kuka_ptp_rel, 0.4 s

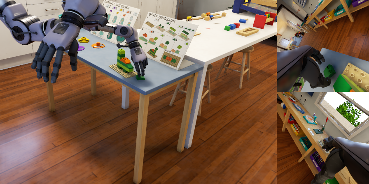R joints 40 -4 75 -51 -107 67, 574 -363 346, -3 -14 -99, 9 -99 14, 96, tips 15 -12 123, 26 105 124, 5 106 125, -16 106 122, -40 102 103. L joints 5 18 83 41 -56 -61, 500 354 44, 17 16 -97, -68 73 0, 52, tips 14 -13 124, 23 -80 125, 5 -81 125, -11 -40 66, -27 -38 59. Torso joints 621. Base. Camera 1041 -899 677, -34 80 -49, 90 42 6

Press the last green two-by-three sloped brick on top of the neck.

L: PTP_REL {A1 0.34, A2 0.04, A3 -0.81, A4 0.66, A5 0.07, A6 -1.34}
L: GRIP(53.0)
